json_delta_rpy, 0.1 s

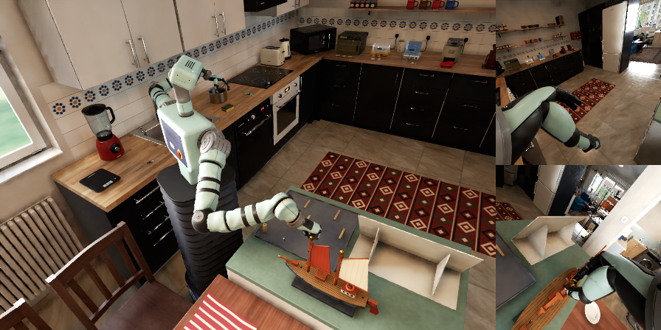R 120 -676 305, 17 11 -98, 56 -83 0, 3, tips 13 28 104, 13 50 105, 6 38 53. L 401 402 479, 0 -57 -82, -100 0 0, 62, tips 13 -2 105, 20 -77 106, 5 -77 106. Base. Camera -430 -1172 1164, 42 69 -58, 82 -56 -7

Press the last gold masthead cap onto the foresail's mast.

{"right": {"position": {"x": 0.3, "y": -0.2, "z": -1.3}, "grip": 0.00}, "left": {"grip": 0.78}}
